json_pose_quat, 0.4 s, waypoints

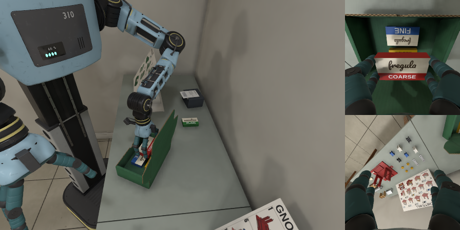R 438 -269 1170, 38 0 -93, 0 100 0, 112, tips 19 -66 131, 19 66 131, -19 66 131, -19 -66 131. L 374 84 925, 12 2 -99, -19 98 0, 89, tips 19 52 131, 19 -54 131, -19 -53 132, -19 52 132. Base. Camera 684 -289 1524, -36 66 -66, 84 54 8
{"right": {"position": [0.438, -0.269, 1.170], "rotation": [0.192, -0.002, 0.981, 0.000], "gripper": 0.112, "thumb": [0.019, -0.066, 0.131], "index": [0.019, 0.066, 0.131], "middle": [-0.019, 0.066, 0.131], "ring": [-0.019, -0.066, 0.131]}, "left": {"position": [0.374, 0.084, 0.925], "rotation": [0.063, -0.096, 0.993, 0.005], "gripper": 0.089, "thumb": [0.019, 0.052, 0.131], "index": [0.019, -0.054, 0.131], "middle": [-0.019, -0.053, 0.132], "ring": [-0.019, 0.052, 0.132]}, "base": [0.000, 0.000, 0.000]}

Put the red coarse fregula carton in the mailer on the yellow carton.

{"right": {"position": [0.439, -0.269, 1.170], "rotation": [0.188, -0.003, 0.982, 0.001], "thumb": [0.019, -0.067, 0.131]}, "left": {"position": [0.396, 0.086, 0.875], "rotation": [0.063, -0.096, 0.993, 0.006], "gripper": 0.075, "thumb": [0.019, 0.039, 0.132], "index": [0.019, -0.031, 0.132], "middle": [-0.019, -0.032, 0.132], "ring": [-0.019, 0.032, 0.132]}}
